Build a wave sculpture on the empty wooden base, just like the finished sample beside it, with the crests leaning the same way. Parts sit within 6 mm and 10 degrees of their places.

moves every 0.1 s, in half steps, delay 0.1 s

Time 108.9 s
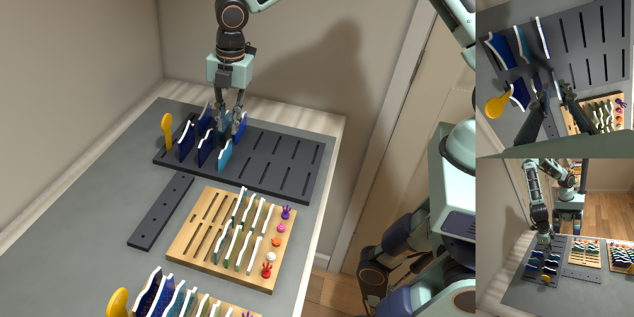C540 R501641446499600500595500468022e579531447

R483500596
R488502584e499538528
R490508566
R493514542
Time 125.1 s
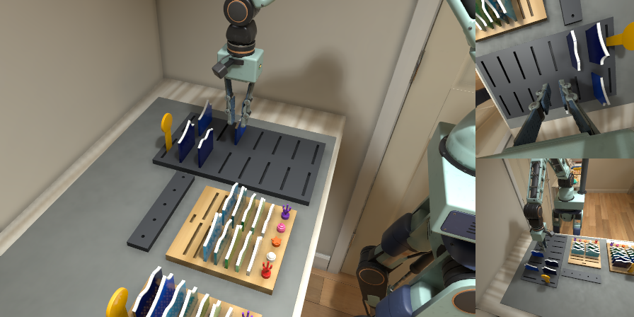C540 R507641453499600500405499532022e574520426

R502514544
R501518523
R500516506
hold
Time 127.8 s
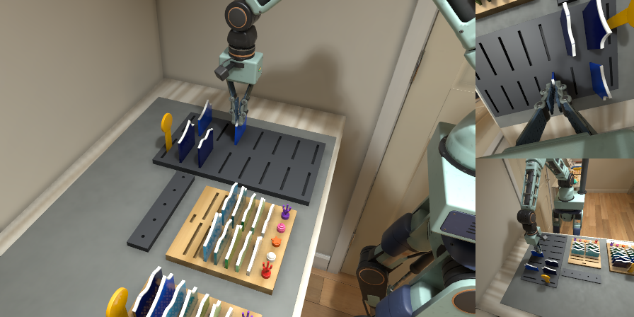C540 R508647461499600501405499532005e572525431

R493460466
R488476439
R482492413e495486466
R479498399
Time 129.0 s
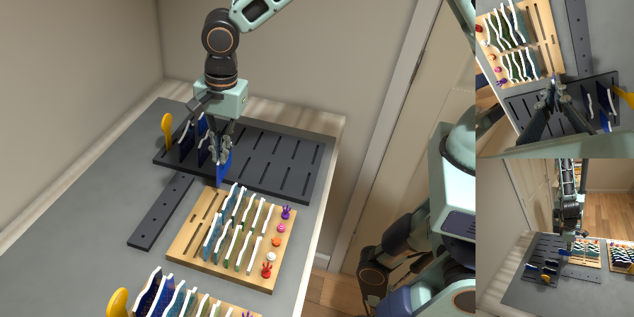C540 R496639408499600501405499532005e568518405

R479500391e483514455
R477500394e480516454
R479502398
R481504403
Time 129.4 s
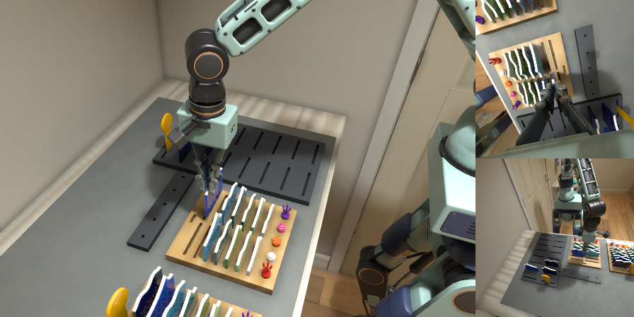C540 R491639385499600501405499532005e564521396

R484506419
R487510441
R494516470
R497518491
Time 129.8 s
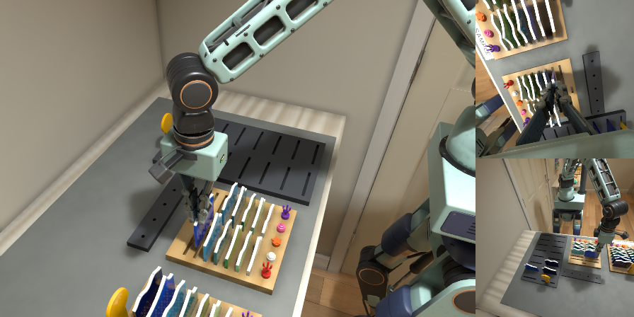C540 R488641367500600501405499532005e560525387

R499512498
hold
hold
R501510502
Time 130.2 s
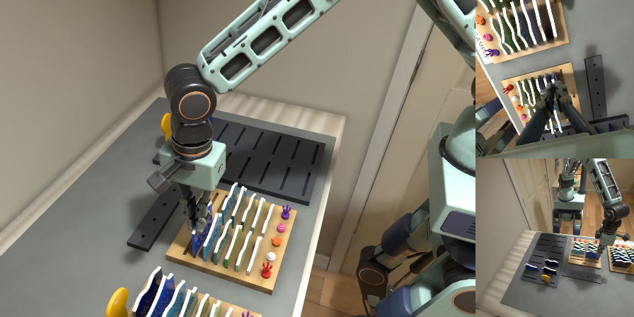C540 R487643366499600500405499532005e559527386

R501518502
R500524500
R500520500
R500512500
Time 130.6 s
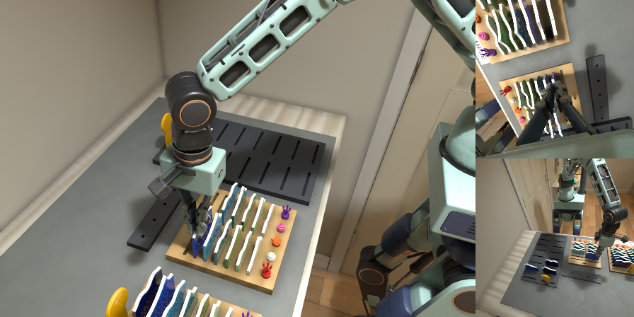C540 R487647366499600500405499532005e558528386

hold
hold
R500502500500500500510
R500502500500500500503
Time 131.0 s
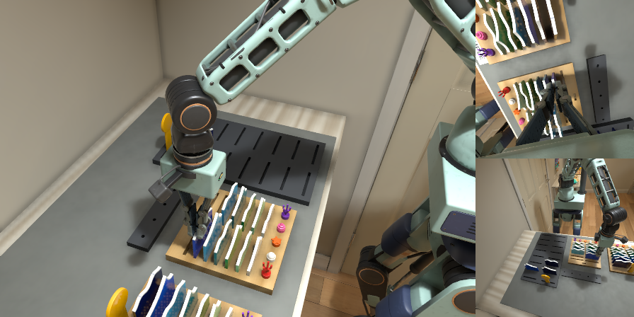C540 R487648366499600500405499532005e557529386

R500500500500500500504
hold
R500492500
R501480502
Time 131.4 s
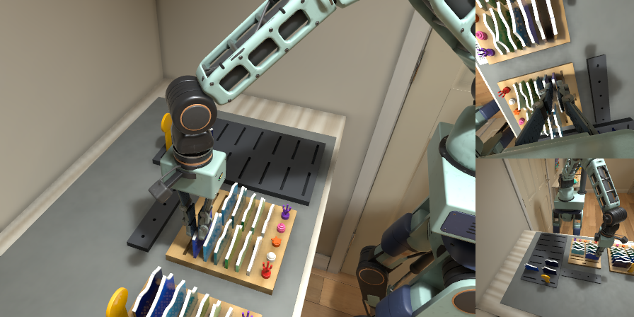C540 R487648366499600500405499532012e557529386

R499464509
R499454522
R497454541
R498462564
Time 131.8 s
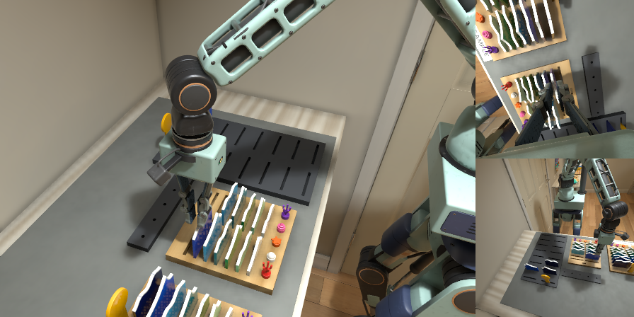C540 R487640369499600500405499532012e560525387

R496472583500500500510
R495480601e509490552
R495488607e506496555
R497494611
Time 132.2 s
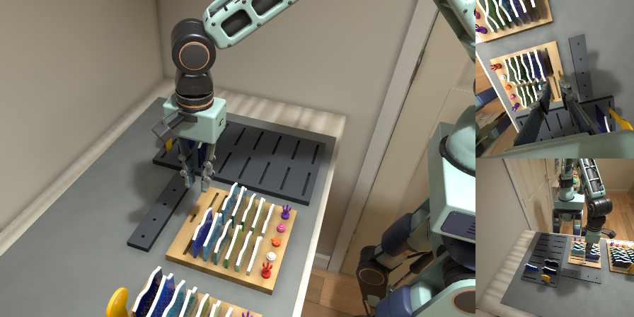C540 R487634389499600500405499532022e563522396

R496496609
R495496611
R494496609
R496496609
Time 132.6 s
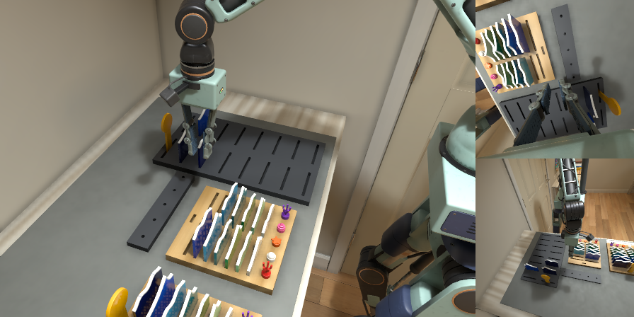C540 R486633413499600500405499532022e564522407

R496496609
R494496609
R494496609
R496496609e497528554
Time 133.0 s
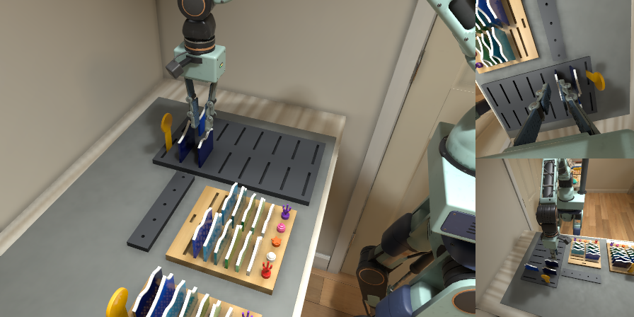C540 R485632437499600500405499532022e564526417

R496498609
R494498609
R495506601
R497516592
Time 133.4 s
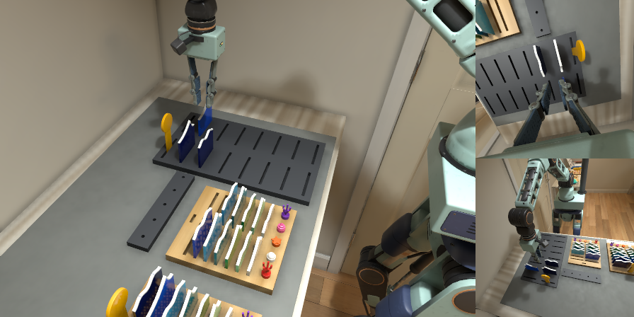C540 R484631461499600500405499532022e563533428

R497528573
R497540554
R499540530
R500532513502500499500
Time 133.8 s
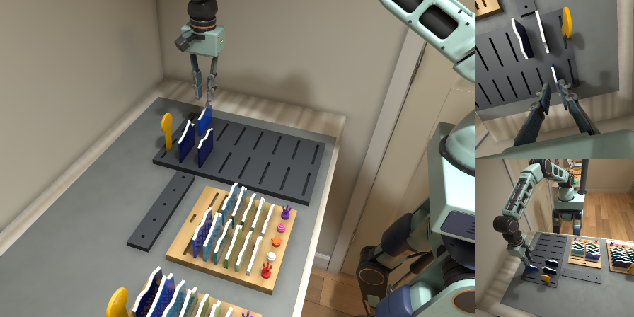C540 R484638476499600500405499532022e560544436

R499520503
hold
hold
hold
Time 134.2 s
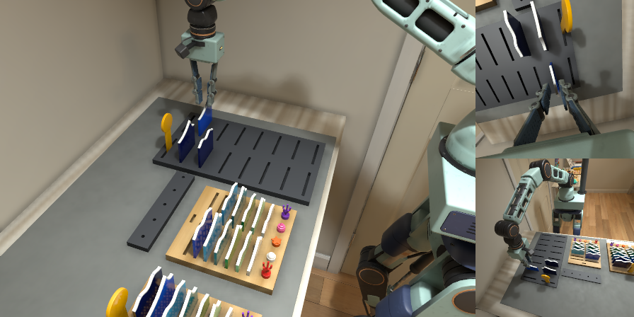C540 R484642476500600501405499532022e559547437

hold
R500516500
R500528500
R500532500
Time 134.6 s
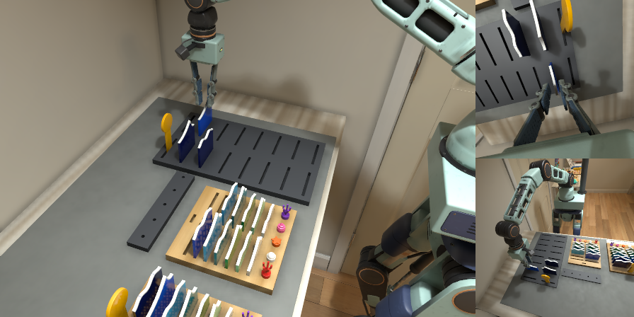C540 R484644477499600501405499532022e559547437

R499526498
R499514498
R502504499
hold
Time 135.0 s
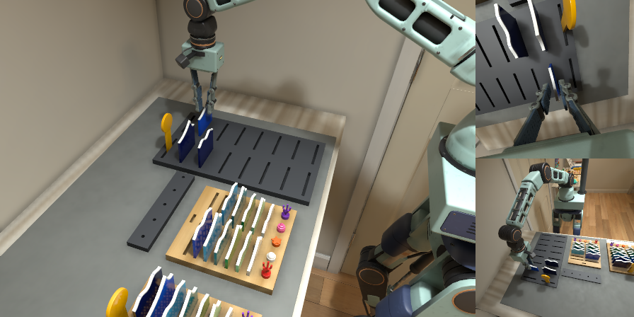C540 R484648476500600501405499532022e558550438

R501500502500500500478
hold
hold
hold
hold
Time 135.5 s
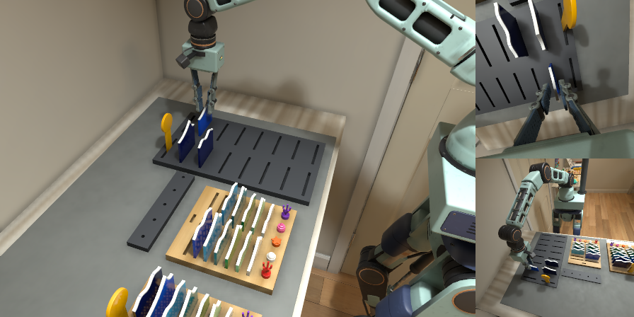C540 R484648477500600501405499532022e558549438

hold
hold
hold
hold
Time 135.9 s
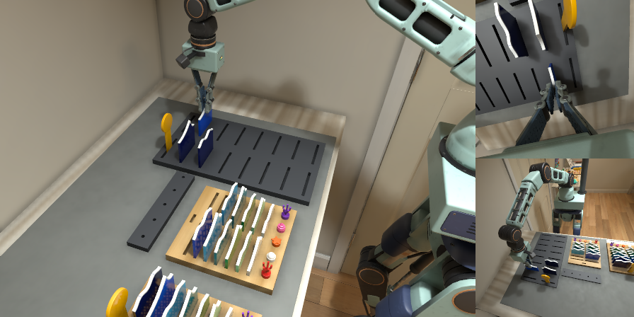C540 R484648476500600501405499532005e558549438

hold
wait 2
R500486500
R500466500
R500438500
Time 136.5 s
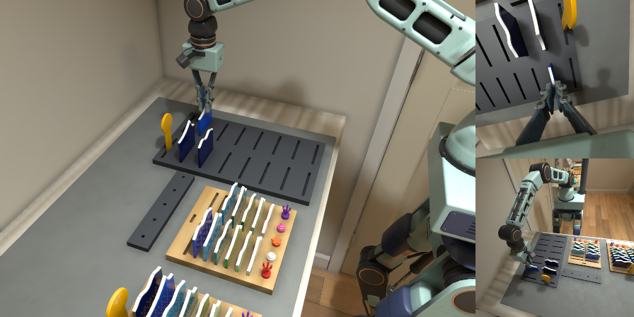C540 R484648476500600501405499532005e558549438

R497420499
R499418496
R502430493
R504444480
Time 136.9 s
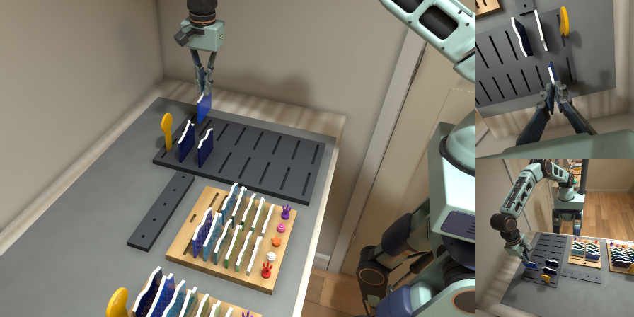C540 R484632476499600501405499532005e560543436

R506458462e518462485
R511472439
R516482421
R518494403
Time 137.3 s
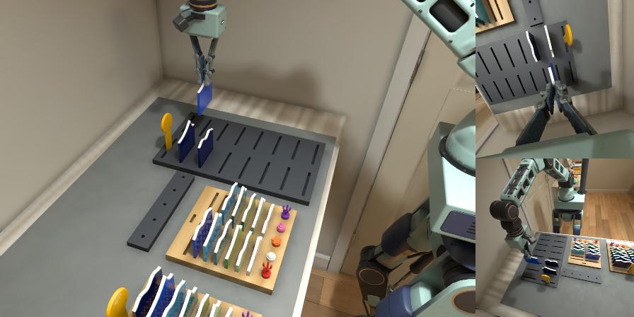C540 R485622468499600501405499532005e564534432

R519502393
R519508393
R520510394
R521510392
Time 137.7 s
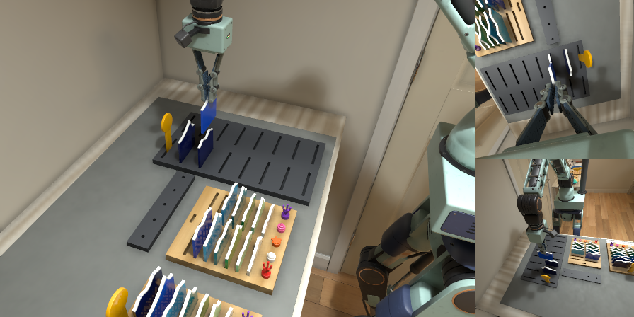C540 R489623446499600501405499532005e568523421

R519510393
R520510394
R520512396
R518516401e506488468
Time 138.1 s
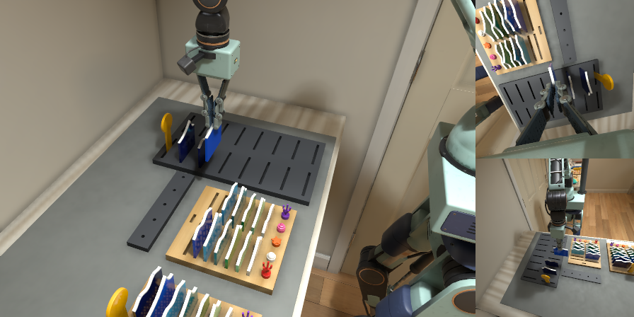C540 R493625422499600501405499532005e572516410

R517524406
R515532423
R511542439
R508550460
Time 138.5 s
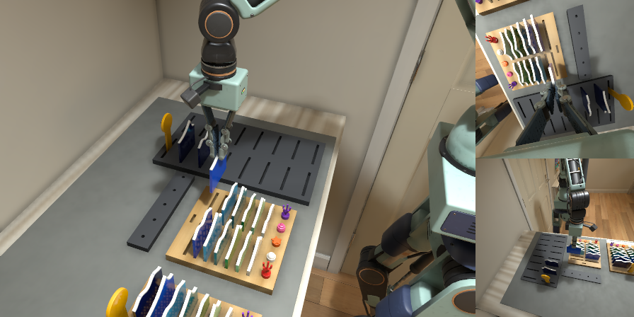C540 R497630402499600501405499532005e572515403

R503552478
R501542491
R500528500
hold
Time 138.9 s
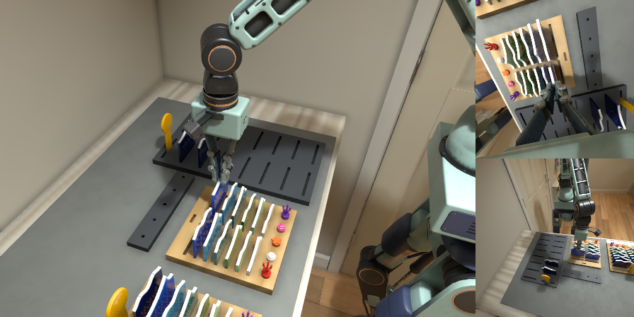C540 R498641396500600501405499532005e567518401

R502504499
hold
hold
R498508501
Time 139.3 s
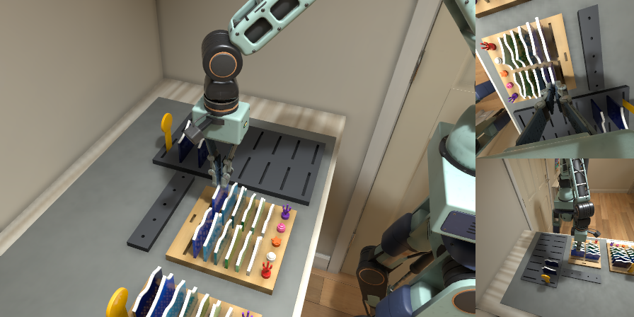C540 R498643396499600501405499532005e567519401

R498518501
R500522500
R503520501
R503514501
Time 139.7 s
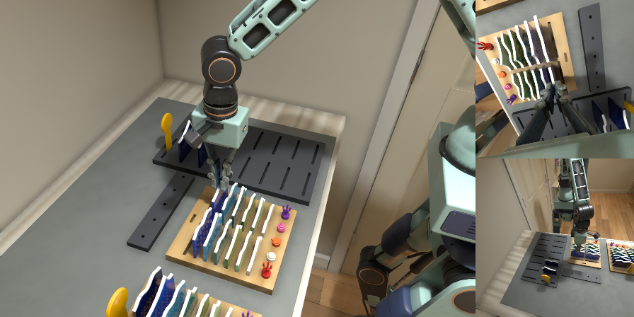C540 R498646396500600501405499532005e565520401

hold
hold
R500502500500500500510
R500502500500500500503
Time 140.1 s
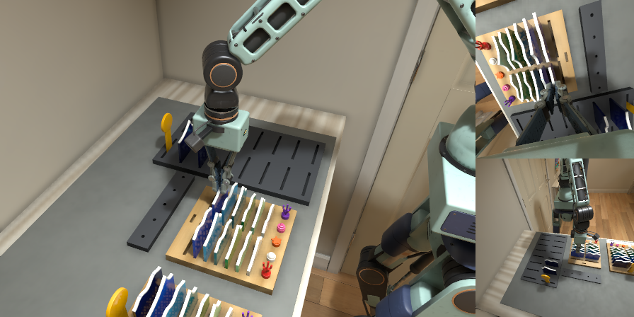C540 R498647396499600501405499532005e565521401

R500500500500500500506
hold
hold
hold
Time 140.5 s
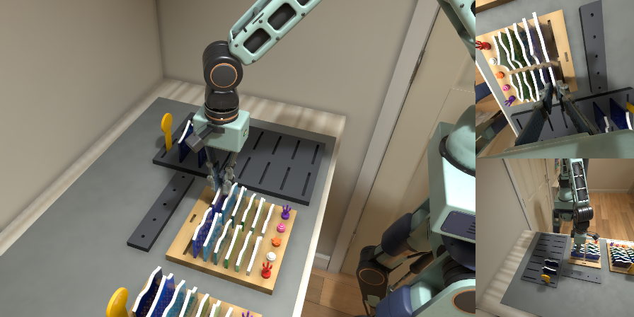C540 R498647396499600501405499532013e565521401

R498494501
R498482501
R500466500
R500454500
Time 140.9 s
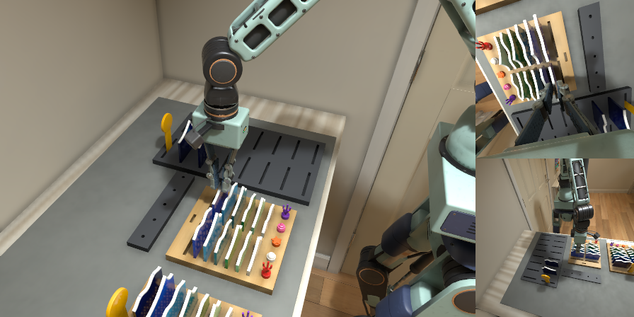C540 R498645396499600501405499532013e565520401

R494454513
R484464533
R472480556499500498509
R462494576e482524540
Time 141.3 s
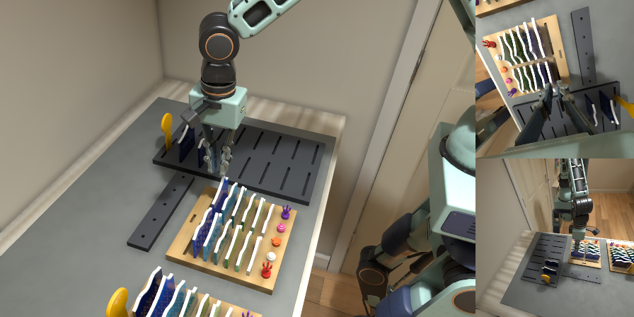C540 R495636401499600501405499532013e569517402

R457502588e477532546
R457504592e477534544
R454502591
R453502594
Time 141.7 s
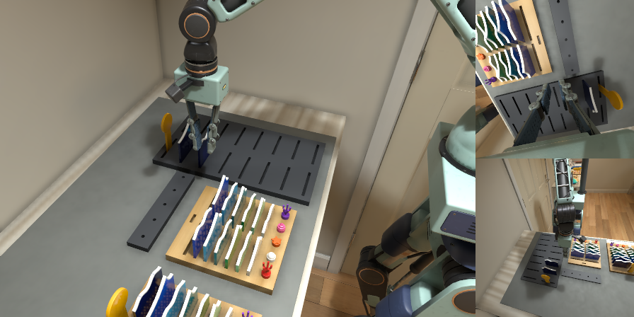C540 R487636420500600500405500532022e564523411

R455504593
R457502588
R464504575
R471510558
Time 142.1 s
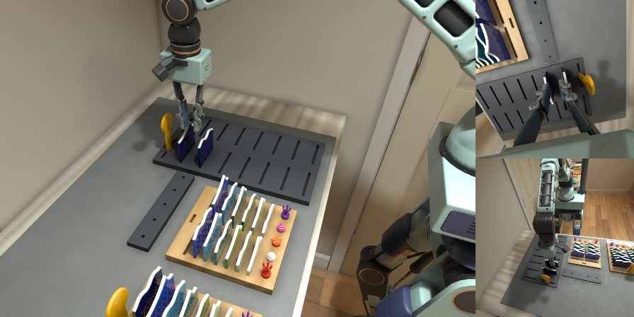C540 R477636440500600500405500532022e558534420

R482514540
R490518516
R495514504
R498508501501500502500
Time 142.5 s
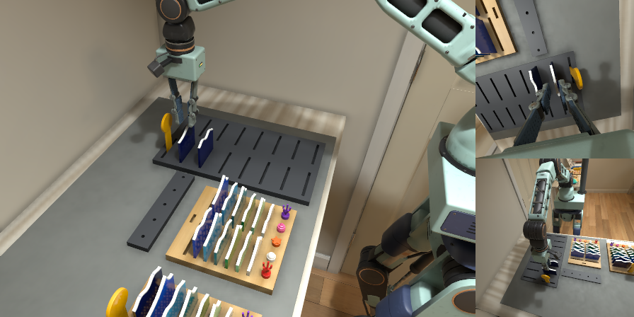C540 R474639447500600500405500532022e554542424

hold
hold
hold
R499514498
